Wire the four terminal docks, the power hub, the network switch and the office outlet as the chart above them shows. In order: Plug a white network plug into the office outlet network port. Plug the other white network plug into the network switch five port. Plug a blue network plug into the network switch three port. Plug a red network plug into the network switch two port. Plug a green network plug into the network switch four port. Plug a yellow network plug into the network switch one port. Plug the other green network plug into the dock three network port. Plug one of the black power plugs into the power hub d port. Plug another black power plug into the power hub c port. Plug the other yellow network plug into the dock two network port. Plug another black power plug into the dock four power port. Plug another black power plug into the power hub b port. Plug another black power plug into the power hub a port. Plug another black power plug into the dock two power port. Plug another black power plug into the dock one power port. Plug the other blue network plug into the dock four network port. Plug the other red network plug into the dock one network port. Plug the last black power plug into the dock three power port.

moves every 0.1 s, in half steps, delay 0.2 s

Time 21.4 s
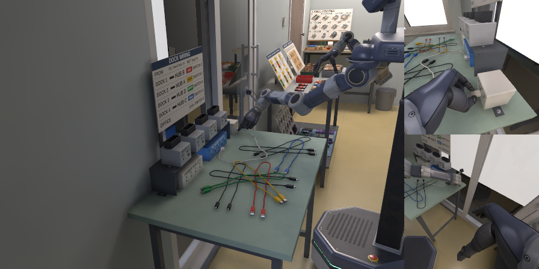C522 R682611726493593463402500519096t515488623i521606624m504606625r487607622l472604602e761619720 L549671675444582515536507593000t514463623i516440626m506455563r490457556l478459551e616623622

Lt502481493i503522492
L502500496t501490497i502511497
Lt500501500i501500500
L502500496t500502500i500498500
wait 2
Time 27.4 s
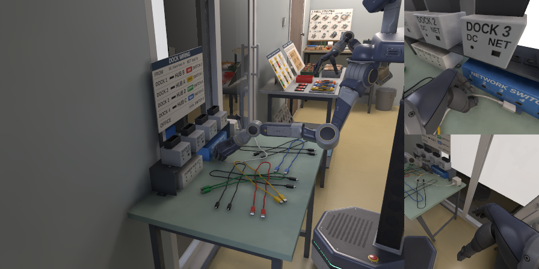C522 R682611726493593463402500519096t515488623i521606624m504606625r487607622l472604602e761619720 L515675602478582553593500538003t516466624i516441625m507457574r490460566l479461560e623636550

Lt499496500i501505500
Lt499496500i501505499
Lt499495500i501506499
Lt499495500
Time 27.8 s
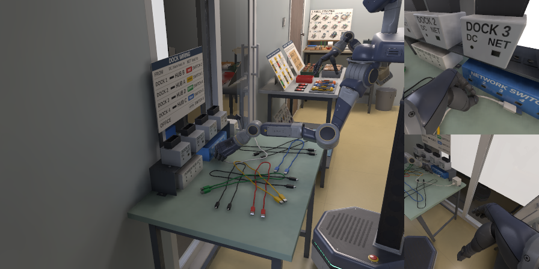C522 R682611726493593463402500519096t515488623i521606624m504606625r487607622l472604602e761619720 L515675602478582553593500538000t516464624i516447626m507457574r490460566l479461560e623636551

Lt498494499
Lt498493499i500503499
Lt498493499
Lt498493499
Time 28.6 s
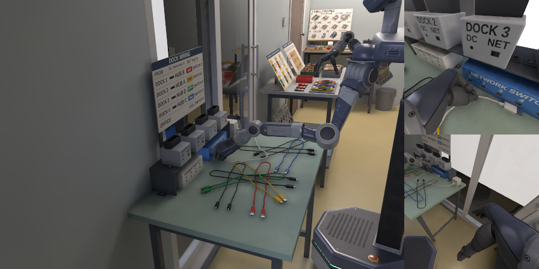C522 R682611726493593463402499519096t515488623i521606624m504606625r487607622l472604602e761619720 L515675602478582553593500538000t516460626i517449626m507457574r490460566l479461560e623636551

L535492489t502468485i506531483m500500497l501500497e528510484
L543490486t502472488i504527486m500500497r500500497
L554490485t504470487i506529485m500500497r500500497l501499498
L560494485t504469486i506530484m500500497r500500497l500500498
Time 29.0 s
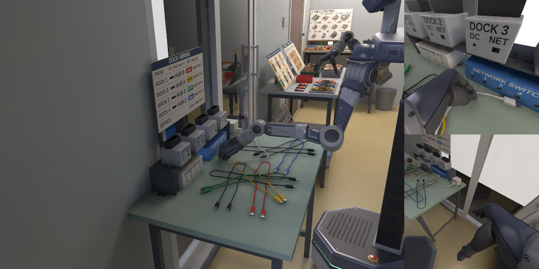C522 R682611726493593463402500519096t515488623i521606624m504606625r487607622l472604602e761619720 L521675600478582553592500538000t514457625i517449626m507457571r490460563l479461557e627638549

L562500486t502487495i502512495m500500497r500500497l500500498
L558504483t502490496i502509497r499499498l500500498
L547506486t502488495i502511496m500499499r499498499l500499499e546518502
L533506491t502482493i503518493
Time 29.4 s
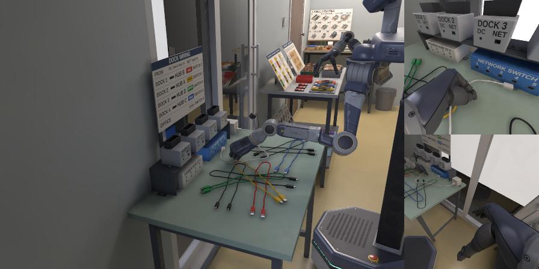C522 R682611726493593463402500519096t515488623i521606624m504606625r487607622l472604602e761619720 L534674597478582553592500538000t514458625i517448626m507457567r491460559l479460554e639644548

L516504495t501488495i502513495m500500497r500499498l500499498
Lt501493497i501507498m500500497
Lt501500499i500498500m500500499r500499499
Lt500499499m500500504r500501503l501501503
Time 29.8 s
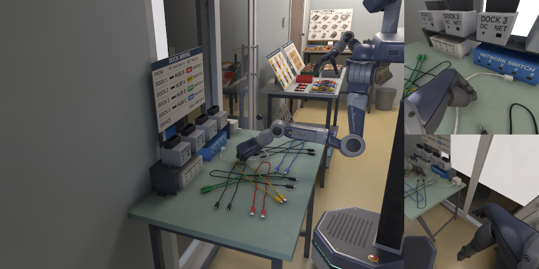C522 R682611726493593463402500519096t515488623i521606624m504606625r487607622l472604602e761619720 L539675596478582553593500538000t514459625i518450625m507456565r490458558l478459553e648647549

Lm500501507r500501506l501501505
L502500498t500496498i500499500m500500507r500501506l500501505
Lt500498499i499497501l500501503
Lt500504500i499491502m499500503r500500502l500500502
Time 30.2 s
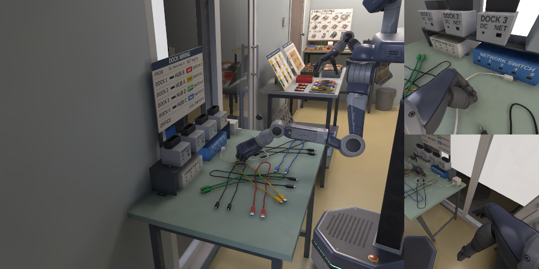C522 R682611726493593463402500519096t515488623i521606624m504606625r487607622l472604602e761619720 L539675596478582553593500538000t514462625i517450625m507457569r490459562l479460556e647647549

Lt500511500i498481502m499500502r500500502l500500502
Lt500513500i498482501m500500502
hold
Li499494498r500501501
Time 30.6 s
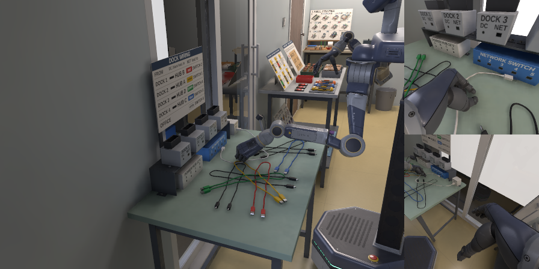C522 R682611726493593463402500519096t515488623i521606624m504606625r487607622l472604602e761619720 L539675596478582553593500538005t514468625i516440628m506456573r490459565l478461559e648647549

Lt501501500i500499498
Li500501499
hold
Lt500499500
hold
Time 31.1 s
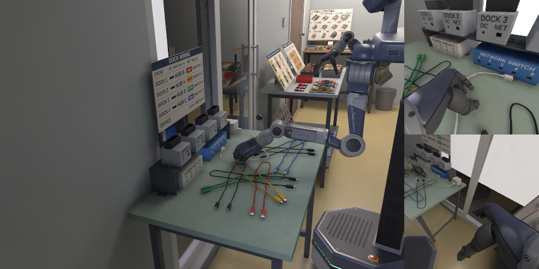C522 R682611726493593463402500519096t515488623i521606624m504606625r487607622l472604602e761619720 L539675596478582553593500538015t515474624i515432626m507456574r490460566l478461559e648647549

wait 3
L502496498
L503488494
L505478486
L508468481
L508466483
L507474489
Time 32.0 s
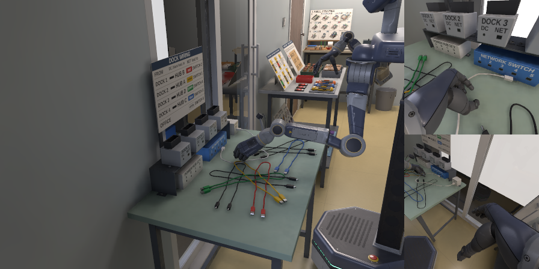C522 R682611726493593463402500519096t515488623i521606624m504606625r487607622l472604602e761619720 L540673594478582553593500538015t515474624i515432626m507456574r490460566l478461559e648647548

L505484492
hold
hold
hold
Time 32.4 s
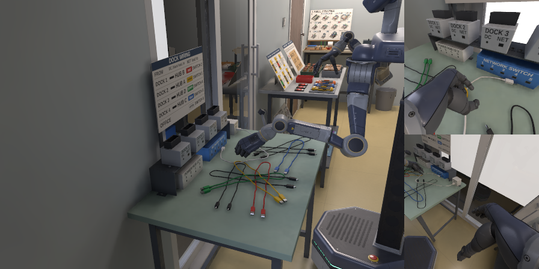C522 R682611726493593463402500519096t515488623i521606624m504606625r487607622l472604602e761619720 L541667592478582553593500538015t515474624i515432626m507456574r490460566l478461559e648646547

hold
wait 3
L496488504500494500500t500495500i500506500
L487476511500486500500
L474464520500474500500t500495500i500506500e455490510
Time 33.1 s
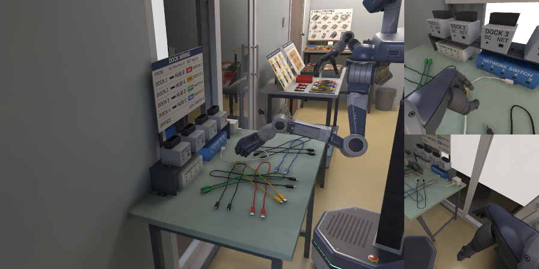C522 R682611726493593463402500519096t515488623i521606624m504606625r487607622l472604602e761619720 L541667592478582553592500538015t515473624i515432626m507456574r490460566l478461559e648646547

L461456529500460500500t500497499i500504499e432484518
L449466535498448500500t501489497i502512496m500500498r500499498l501500499e415480534
L442484539500442500500t500499500i500499500m499500500r500499500l501500500e403474549
L440500543500442502500i499496501m500500501e404468562
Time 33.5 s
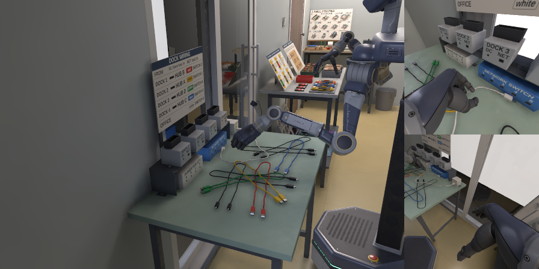C522 R682611726493593463402500519096t515488623i521606624m504606625r487607622l472604602e761619720 L533659597466582546581500559004t515467624i516440625m507456574r490460566l478461559e639644549

L444516541500446502500i499494502m500500501r500500501e413466570
L455536532500460502500
L468552521500476502500
L481554510500488500500
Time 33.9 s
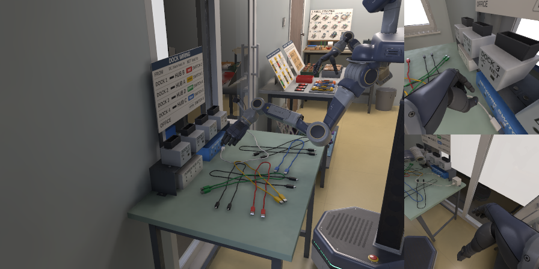C522 R682611726493593463402500519096t515488623i521606624m504606625r487607622l472604602e761619720 L520661605450582529550500586004t515466624i515439626m506456574r490459566l479461559e619638562

L489546505
L494538501
L496534504
L503520514
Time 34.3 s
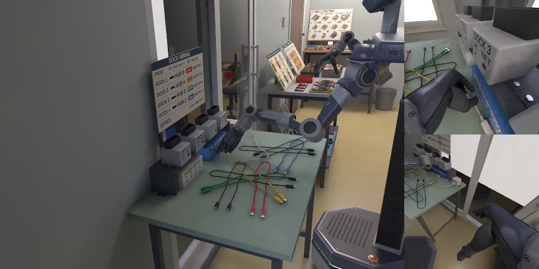C522 R682611726493593463402500519096t515488623i521606624m504606625r487607622l472604602e761619720 L515672608448582524543500590005t515467624i515439626m506456574r490459566l479461559e614636570

L512508525
L517504532e497498510
L519504532i500501500
L522504526
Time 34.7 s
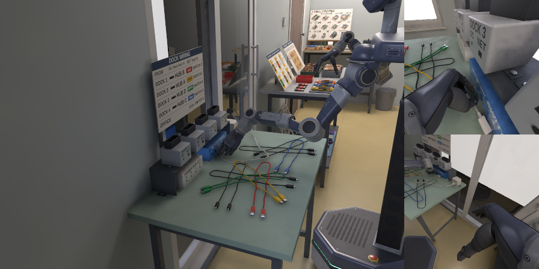C522 R682611726493593463402500519096t515488623i521606624m504606625r487607622l472604602e761619720 L516675612448582524543500590004t516466624i516438626m506456574r490459566l479461559e614637572

L528504521t499502500i500502499
L535504509t499502501i500502499
L541502496
L543502488t498502501
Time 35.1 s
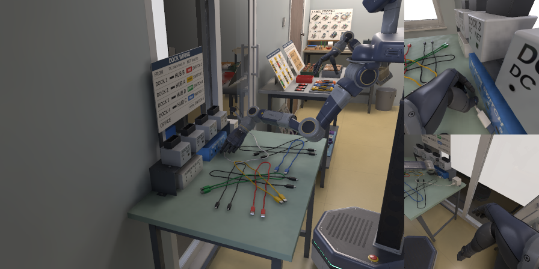C522 R682611726493593463402500519096t515488623i521606624m504606625r487607622l472604602e761619720 L521675617448582524543501590003t516466624i516440625m506456574r490459566l479461559e615638574

L543502488t497502500
L541502490i500499500
L541502488t496501500e530516483
L541500488e530514483
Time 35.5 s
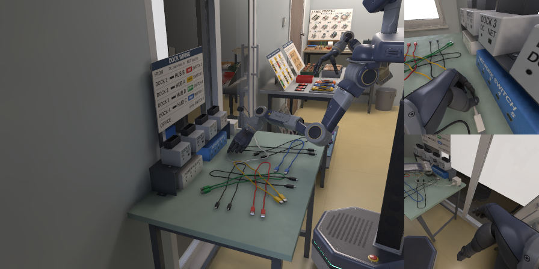C522 R682611726493593463402500519096t515488623i521606624m504606625r487607622l472604602e761619720 L530675615448582525543500590004t517467625i516440625m506456574r490459566l479461559e621642571

L539494487
L531474491
L519454492t498500500
L511452493t500499500
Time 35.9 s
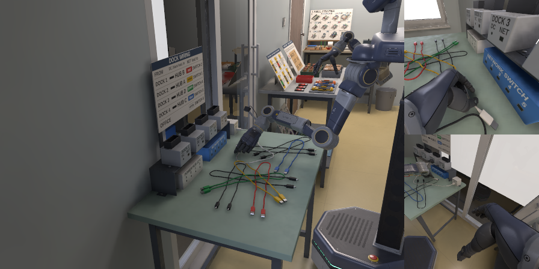C522 R682611726493593463402500519096t515488623i521606624m504606625r487607622l472604602e761619720 L538674613448582525543500590005t514468625i516440625m506456574r490459566l479461559e628646568

L507464495t502499500
L504482496
L502494498
hold
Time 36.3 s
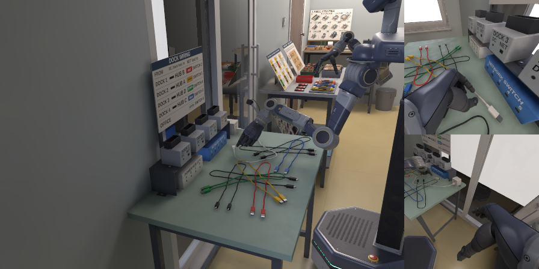C522 R682611726493593463402500519096t515488623i521606624m504606625r487607622l472604602e761619720 L540666612448582525543500590005t514467625i516440625m506456574r490459566l479461559e628646567

hold
L500494500500506500500t500504499i499495500
L498486500500514500500t500507499i499493500
L496478500500526500500t500507500e506498476
L492472501502538500500e507496467
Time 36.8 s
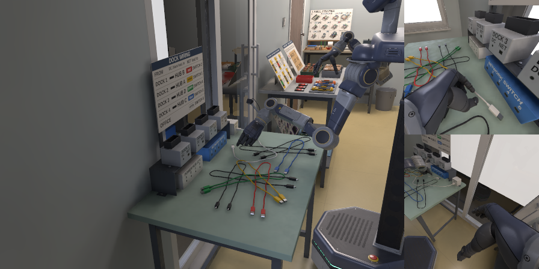C522 R682611726493593463402500519096t515488623i521606624m504606625r487607622l472604602e761619720 L540665612449582525545500589006t515468625i516439625m506456574r490459566l479461559e628646567

L488470503502546500500e511496463
L488474505500554500500e511492463
L487484507500556500500e508488459
L487492507502556500500e502484458
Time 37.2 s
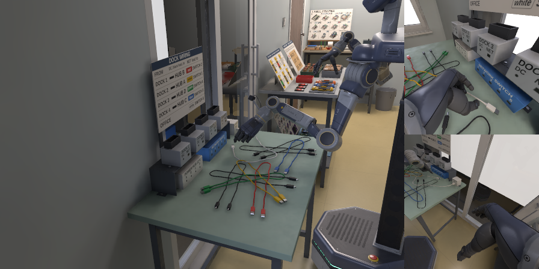C522 R682611726493593463402500519096t515488623i521606624m504606625r487607622l472604602e761619720 L539660614458582538567500574015t515475624i515433625m506456574r490459566l479461559e630645561

L485498507500558500500e494478457
L485502507500558500500e484470456
L485510507502556500500e478464460
L485520507502552500500e473464467
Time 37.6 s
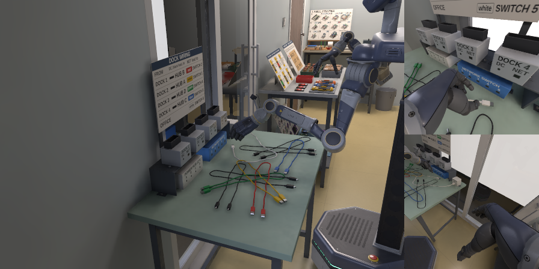C522 R682611726493593463402500519096t515488623i521606624m504606625r487607622l472604602e761619720 L536658616478582552592500539015t515475625i515433625m506456574r490459566l479461559e630641552

L489536511502540500500e477476486
L495550516500528500500
L499546514500514500500
L501532508
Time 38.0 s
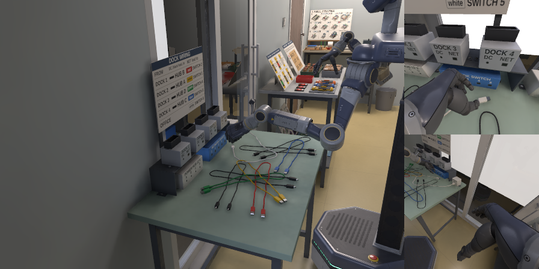C522 R682611726493593463402500519096t515488623i521606624m504606625r487607622l472604602e761619720 L534662619499582557600500503015t515475625i515433625m506456574r490459566l479461559e625635545

L502516502
hold
hold
hold
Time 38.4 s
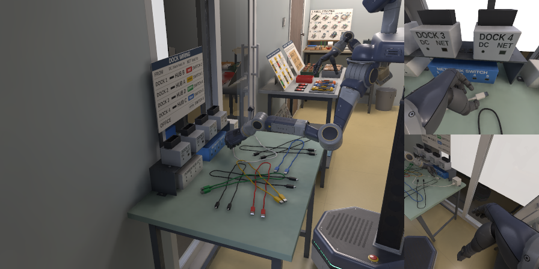C522 R682611726493593463402500519096t515488623i521606624m504606625r487607622l472604602e761619720 L534670621502582557600500496015t515475625i515433625m506456574r490459566l479461559e625635547

L501510508
L503522516t500495500i500503500
L502528518t500494500i500504500
L503526516500500502500t500494500
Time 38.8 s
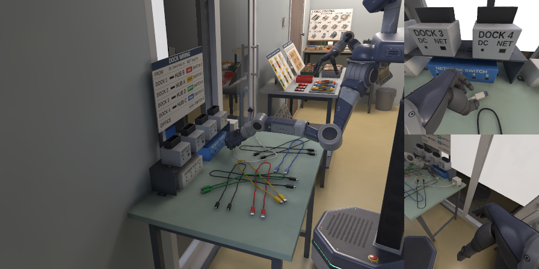C522 R682611726493593463402500519096t515488623i521606624m504606625r487607622l472604602e761619720 L534672622502582557600500496015t515475625i515433625m506456574r490459566l479461559e625636548

L501514510t500495500i500504500
Lt500495500i500504500
Lt499495500i500504500
Lt499495500i500504500
